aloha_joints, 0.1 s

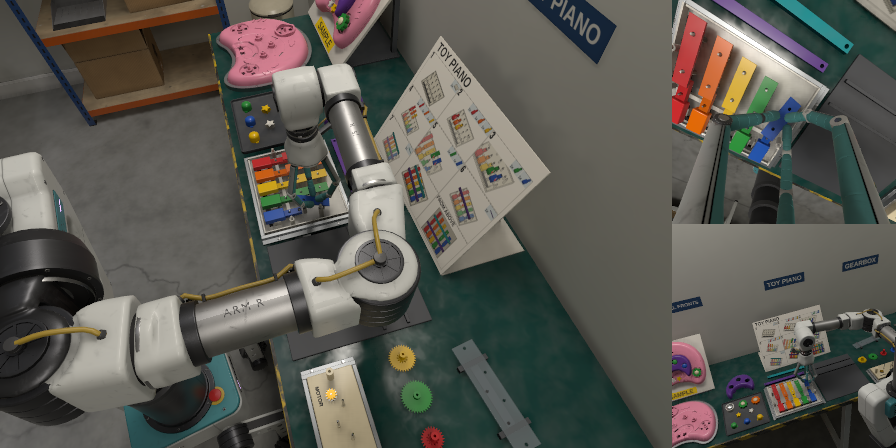R joints 94 15 -85 92 -94 92 -3, 495 91 58, 3 3 -100, -17 -98 -3, 11, tips 0 -14 198, 6 4 196, -10 12 198. Torso joints 257. Base. Camera 304 -490 812, 22 54 -82, 90 -44 -5
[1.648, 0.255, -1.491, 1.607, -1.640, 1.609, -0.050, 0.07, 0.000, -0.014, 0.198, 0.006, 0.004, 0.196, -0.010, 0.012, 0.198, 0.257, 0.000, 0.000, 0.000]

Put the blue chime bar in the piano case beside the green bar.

[1.682, 0.218, -1.524, 1.643, -1.695, 1.628, -0.049, 0.00, 0.000, -0.008, 0.197, 0.007, 0.003, 0.196, -0.008, 0.005, 0.197, 0.257, 0.000, 0.000, 0.000]
